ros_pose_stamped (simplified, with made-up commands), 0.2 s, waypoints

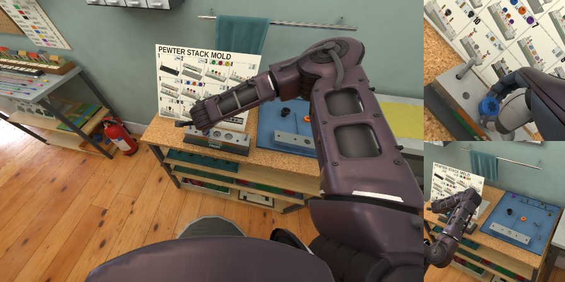R 488 11 65, 0 0 -100, 99 -11 0, 25, tips 12 20 104, 21 57 105, 5 58 105, -8 36 47, -18 35 43. Base. Camera 123 -4 509, 57 -2 -82, -3 -100 0
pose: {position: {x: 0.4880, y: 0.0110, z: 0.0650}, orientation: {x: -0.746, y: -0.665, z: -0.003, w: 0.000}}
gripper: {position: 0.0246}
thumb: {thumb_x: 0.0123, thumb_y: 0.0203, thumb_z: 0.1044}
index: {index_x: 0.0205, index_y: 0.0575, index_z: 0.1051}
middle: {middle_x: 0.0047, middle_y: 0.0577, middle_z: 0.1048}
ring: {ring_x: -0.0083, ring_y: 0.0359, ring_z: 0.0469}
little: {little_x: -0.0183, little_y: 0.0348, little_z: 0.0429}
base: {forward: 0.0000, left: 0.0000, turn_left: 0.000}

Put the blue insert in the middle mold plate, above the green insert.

pose: {position: {x: 0.4879, y: 0.0110, z: 0.0653}, orientation: {x: -0.746, y: -0.666, z: -0.004, w: 0.000}}
gripper: {position: 0.0101}
thumb: {thumb_x: 0.0128, thumb_y: 0.0283, thumb_z: 0.1028}
index: {index_x: 0.0200, index_y: 0.0530, index_z: 0.1041}
middle: {middle_x: 0.0047, middle_y: 0.0537, middle_z: 0.1038}
ring: {ring_x: -0.0083, ring_y: 0.0360, ring_z: 0.0467}
little: {little_x: -0.0180, little_y: 0.0348, little_z: 0.0429}
base: {forward: 0.0002, left: 0.0000, turn_left: 0.000}
